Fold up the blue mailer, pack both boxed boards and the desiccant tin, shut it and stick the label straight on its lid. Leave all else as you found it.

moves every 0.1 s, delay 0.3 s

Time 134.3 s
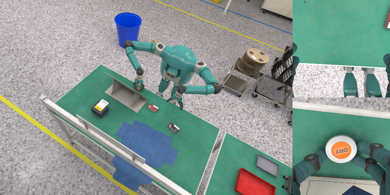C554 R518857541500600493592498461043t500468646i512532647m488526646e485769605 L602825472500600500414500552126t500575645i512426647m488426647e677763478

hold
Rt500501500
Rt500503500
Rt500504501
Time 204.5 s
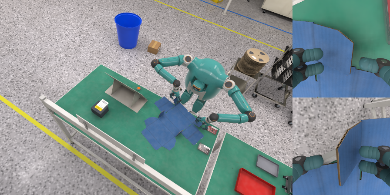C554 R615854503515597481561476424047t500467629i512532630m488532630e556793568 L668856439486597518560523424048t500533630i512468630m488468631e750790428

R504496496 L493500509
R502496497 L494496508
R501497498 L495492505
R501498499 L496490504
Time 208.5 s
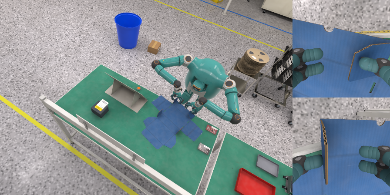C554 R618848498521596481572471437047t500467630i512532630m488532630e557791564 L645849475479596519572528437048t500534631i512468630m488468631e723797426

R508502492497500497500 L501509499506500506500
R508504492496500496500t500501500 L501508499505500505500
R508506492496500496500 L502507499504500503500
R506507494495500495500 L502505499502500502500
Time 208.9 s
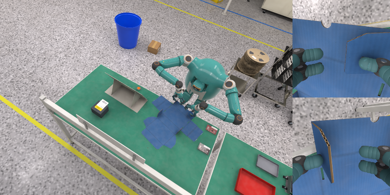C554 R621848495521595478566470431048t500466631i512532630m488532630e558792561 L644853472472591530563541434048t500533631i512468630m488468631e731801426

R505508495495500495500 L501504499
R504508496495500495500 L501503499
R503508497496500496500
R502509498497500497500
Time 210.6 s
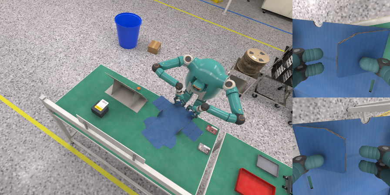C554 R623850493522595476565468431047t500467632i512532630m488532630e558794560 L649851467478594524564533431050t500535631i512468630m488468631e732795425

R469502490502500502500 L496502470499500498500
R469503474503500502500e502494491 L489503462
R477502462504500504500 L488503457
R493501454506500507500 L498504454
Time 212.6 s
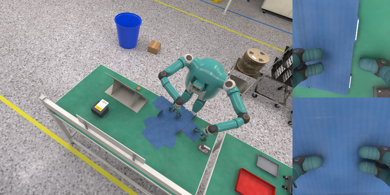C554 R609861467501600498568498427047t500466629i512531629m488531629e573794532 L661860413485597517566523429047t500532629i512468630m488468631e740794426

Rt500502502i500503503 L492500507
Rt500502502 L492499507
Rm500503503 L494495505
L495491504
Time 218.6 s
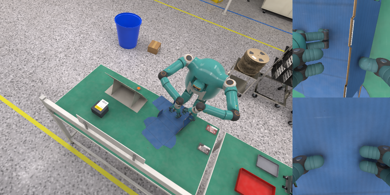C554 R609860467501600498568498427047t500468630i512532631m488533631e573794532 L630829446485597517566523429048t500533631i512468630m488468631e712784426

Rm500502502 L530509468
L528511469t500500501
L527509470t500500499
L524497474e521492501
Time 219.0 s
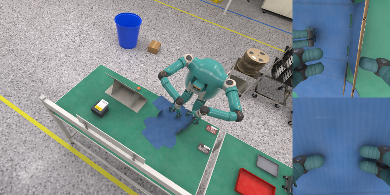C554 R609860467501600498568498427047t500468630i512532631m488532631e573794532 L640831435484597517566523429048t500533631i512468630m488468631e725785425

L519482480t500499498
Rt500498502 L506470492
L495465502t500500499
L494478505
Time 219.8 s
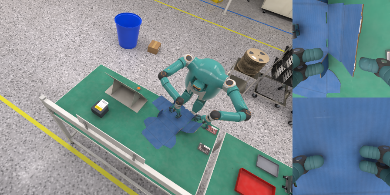C554 R609860467501600497568498427047t500468630i512532631m488532631e573795532 L651820423484597517566523428048t500533629i512468630m488468631e732778425

Lt500504505i500495505m500496504
Rm500501501 Lt500516514i500482514m500482514
Lt500529516i500468516m500467516
Rt500499502 Lt500535510i500465510m500465510
Ri500506502 Li500477503
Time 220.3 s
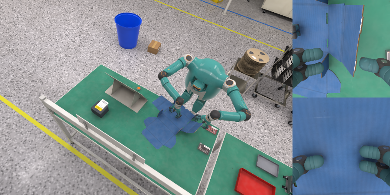C554 R609860467501600498568498427047t500467630i512532631m488532631e573795532 L651820423484597517566523429053t500535632i512465634m488466633e732778425

hold
Lt500505499i500497500m500497500
hold
R499508501m500500501 L497501502t500496500i500504500m500505500
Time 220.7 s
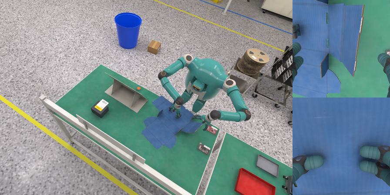C554 R609860467501600498568498427047t500468630i512532631m488532631e573795532 L651820423484597517566523429126t500572646i512427647m488428647e732778425

R498497502 L483501516498500498500t500487500i500512500m500512500
R495485505i500505503e495488505 L467502532495500495500m500511500
R486478513499500498500t500499500i500501501e485484518 L460503540494500494500t500490499i500510499m500511499
R477478524497500497500t500500498i500496498m500499499 L461507541494500495500t500493500i500510500m500510500
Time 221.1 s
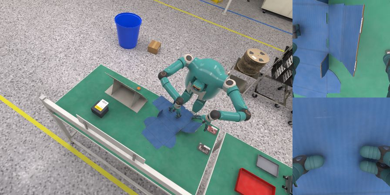C554 R609860467501600498568498427048t500468630i512533631m488533631e572794532 L650820424485597516566522429126t500572646i512429647m488430647e729779425

R470485533496500495500i500495498 L465520537495500495500t500495500i500504500m500504500
R464487536495500495500i500496498 L469531531496500496500t500495500i500504500m500504500e459509508
R462491538495500495500 L475542525497500496500t500503500i500501500m500502500
R463492538495500495500 L480547521497500497500t500501501i500505500m500506500
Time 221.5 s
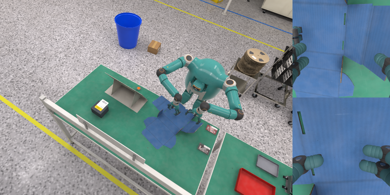C554 R602852474503600495568494427050t500467631i512535632m488532631e563789546 L634823441493599508567511427098t500558646i512443647m488444647e708779426

R463499538496500495500 L483549518497500498500t500498500i500503500m500501500
R462506538497500495500 L485546515497500498500t500496500m500502500
R463514538497500496500 L491537509m500499500
R467518534497500497500e500495544 L497528503i500502500m500501500
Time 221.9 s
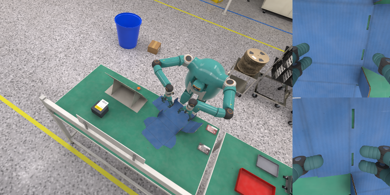C554 R586847491510599487567483428048t500467630i512532630m488532631e555786572 L624841452499600502568503427094t500558646i512446647m488448647e695787431

R479521522 L501520500t500495500i500505500m500504500
R492522509 L501515499t500499500i500499500m500499500
R498518501 L500512499i500498500
R500513500 L500511499
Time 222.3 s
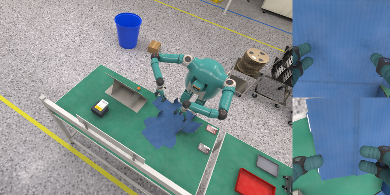C554 R571853507515597482566477429048t500467630i512532630m488532631e555785591 L621856456500600500568500427090t500554646i512448647m488448647e692794433

L500512499t500502500m500496500
R499503499t500500501 Lt500502500i500496500
Lt500503500i500495500m500495500
R500502498500500499500 Li500494500m500494500
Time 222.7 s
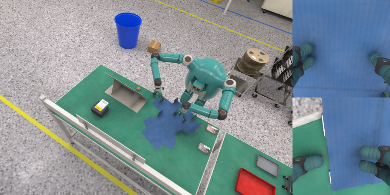C554 R570859508515597482567477429047t500467629i512532630m488532631e555787590 L621857456499600501568501427086t500552646i512450646m488450647e692795433

Lm500493500
Li500493500
R503502495 Lt500504500i500492500m500492500
R506501492t500499502 Lm500492500
R508501491 Li500491500m500491500
R507500491
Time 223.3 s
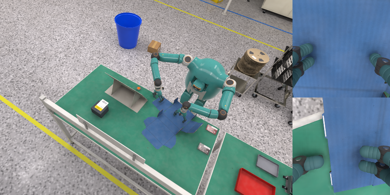C554 R570860508515597482566477429047t500468629i512532630m488532631e555788590 L620857456499600501568501427086t500553645i512450646m488450646e692795433

R506496493 Lt500505500m500492500
R505492494
R504489495t500505500 Li500492500
R504487494 Lm500499500
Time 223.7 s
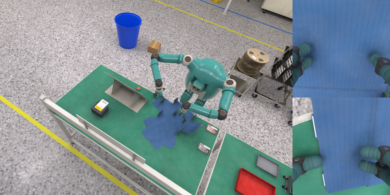C554 R573859506514597483566478429051t500463630i512532630m488532631e555788587 L620857456499600501568501427090t500553645i512448646m488446647e692795433

R505486493t500508499 Lm500503500
R506485491t500510498 Lt500501500i500495500m500501500
R508485489t500511497 Lt500496501i500501501m500503501
R511485487t500513496 Lt500491501i500505501m500505501
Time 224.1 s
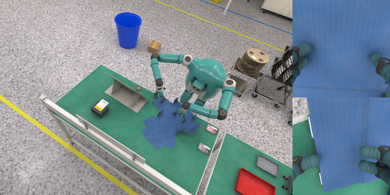C554 R573855505515597483566477429054t500460633i512532630m488532631e555786587 L620857456499600501568501427093t500554645i512448646m488441647e692795433

R513486486t500513496
R511488488t500513497 Lt500491501i500502501
R503492496 Lt500493500i500500501m500501500
R494498506t500510499 Lt500495500i500498500
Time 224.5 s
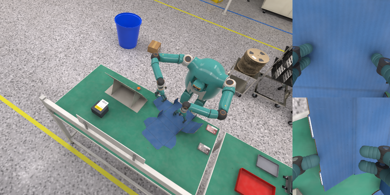C554 R576848502514597483566478429052t500462632i512532630m488532631e555784584 L620857455499600501568501427090t500555645i512451646m488445647e693795433

R487508513t500504500 Lt500496500
R483516515t500496500 Lt500497500i500498500m500500501
R485523513t500493500e501502514 Lt500498501m500500501
R489526510t500494500 Li500497501
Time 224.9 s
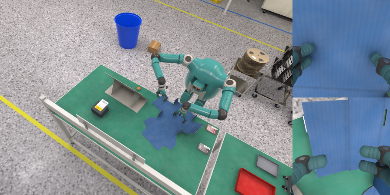C554 R575846503515597482567477429040t500474629i512532630m488532631e555784587 L620857455499600501568501427089t500554645i512451646m488445647e692795433

R494524505 Lt500498501m500499500
R498519500
R503511495 Lt500499500
R507504491
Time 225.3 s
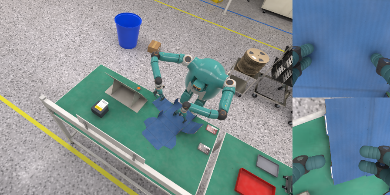C554 R570855508515597482566477429046t500468629i512532630m488532631e555786591 L620857455498600500568501427089t500555645i512451646m488445647e693795433

R510501488
R511500488
R509500489
R507500491
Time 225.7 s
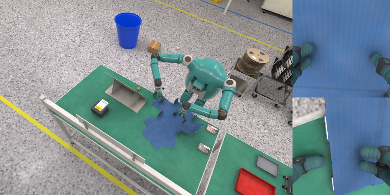C554 R572859506515597482566476429047t500468629i512532630m488532631e555789588 L620857455499600501568501427089t500555645i512451646m488446646e693795433

R504495495
R502489497
R501486497
R501485497
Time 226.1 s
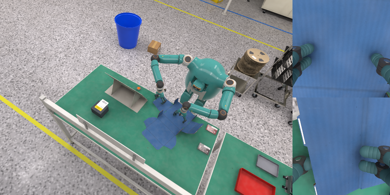C554 R576859502515597482566477429048t500467629i512532630m488532631e555789584 L620857455499600501568502427089t500555645i512452646m488446646e693795433

R502485496
R504485495
R506484493
R507484492
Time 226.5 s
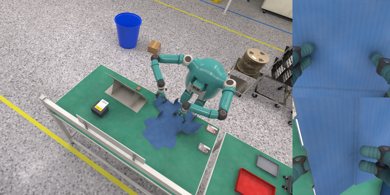C554 R577852501515597482566476429048t500467629i512532630m488532631e555787583 L620857455499600501568502427089t500555645i512452646m488446646e693795433

R508482490
R510480488t500501500e500490487
R512479486
R513480485
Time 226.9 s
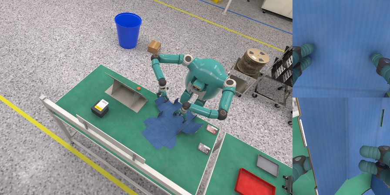C554 R580845498515597482566476429048t500467630i512532630m488532631e555784580 L620857455499600501568502427089t500555645i512452646m488446646e693795433

R515480483t500501500
R517482481
R519485479t500501500
R519488478
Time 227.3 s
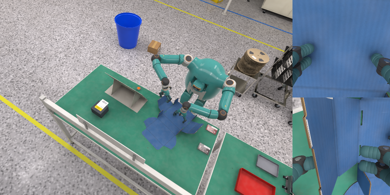C554 R585836492516597482566476429048t500466630i512532630m488532631e555781572 L620857455499600501568502427089t500555645i512452646m488446646e692795433

R519491479
R519494479t500502500
R519498480
R517500481
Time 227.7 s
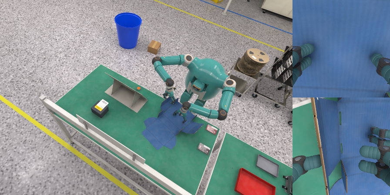C554 R594829483516597482566476429048t500466630i512532630m488532631e558780561 L620857455499600501568502427089t500555645i512452646m488446646e692795433

R510501488
hold
hold
hold
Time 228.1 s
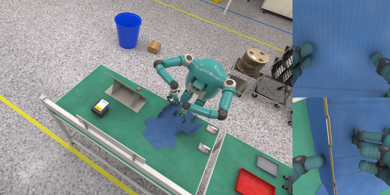C554 R602828475516597483566476429047t500467630i512532630m488532631e561780552 L620857455499600501568502427089t500555645i512452646m488446646e692795433

Rt500500501
hold
R498502498
Rt500500501
hold
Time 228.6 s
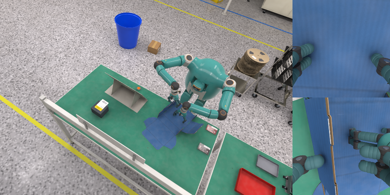C554 R602828475516597482566476429047t500467631i512532630m488532631e561780552 L620857455499600501568502427089t500555645i512452646m488446646e692795433

Rt500500501
hold
R497501501 L502511501
R486501512e494496517 L502507501
R475502524e489496532 L502503501
R470505530t500499500e488499539 L501499502
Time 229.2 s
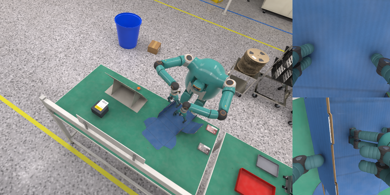C554 R601828475516597482566476429048t500467632i512532630m488532631e560780552 L620857455499600501568502427089t500555645i512452646m488446646e692795433

R470510531e490501539 L501494502i500497500
R470510530t500500499 L502487501i500497500m500502500
R471509529t500501498 L504482500
R475498526t500501498 L505481501e503486498
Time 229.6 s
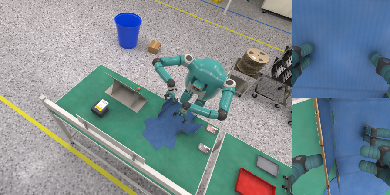C554 R591830485516597482566476429048t500466632i512532630m488532631e556779568 L621857456500600501568501427090t500554645i512449647m488445647e692795433

R482483519 L504482501
R493471507 L504482501
R504467496 L504484501
R506478494 L502490500
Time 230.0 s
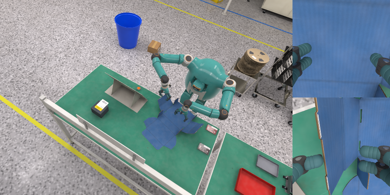C554 R580830497515597482566476429048t500467630i512532630m488532631e555777582 L622849456499600500568500427090t500554645i512447647m488446647e694789432

R502493498 L501497500
R500501500
hold
hold
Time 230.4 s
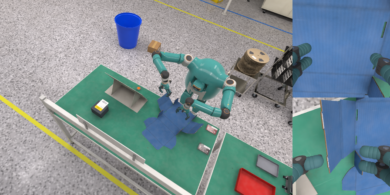C554 R580819497515597482566476429048t500467630i512532630m488532631e555773579 L623843456500600500568500427090t500554645i512447647m488446647e694787431

hold
L500502501
R501501500
hold
hold
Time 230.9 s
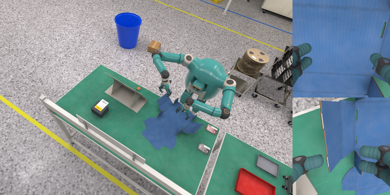C554 R580819497515597482566476429048t500467630i512532630m488532631e555773579 L623843456500600500568500427090t500554645i512447647m488446647e694787431

hold
Rt500499502i500501502m500502502
Rt500490510i500510510m500511510
Rt500476516i500525516m500526516
Rt500468514i500531514m500531514
Rt500472507i500526507m500526507
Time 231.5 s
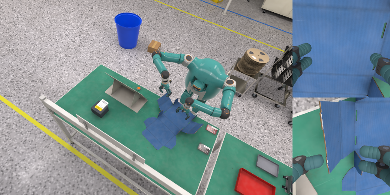C554 R580819497515597482566476429050t500466631i512533632m488533632e555773579 L623843456500600500568500427090t500554645i512447647m488446647e694787431

Rt500484500
Rt500490498i500506500m500506500
Ri500505499m500505499
hold
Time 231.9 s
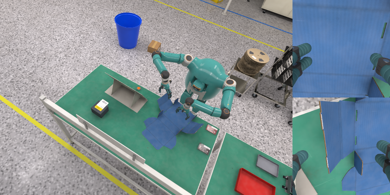C554 R580819497516597482566476429119t500432647i512567648m488568648e555773579 L623843456500600500568500427090t500554645i512447647m488446647e694787431

R499501496t500511500i500493499m500493499 L504498500t500492500i500509500m500509500
R498501487502500502500t500513500i500489500m500489500 L510493500499500502500t500488500i500512500m500512500
R497501481503500503500t500511499i500489499m500489499 L514489500497500503500i500512500m500512500
R496500479503500503500t500508499i500489499m500490499 L516488500497500503500t500494500i500512500m500512500
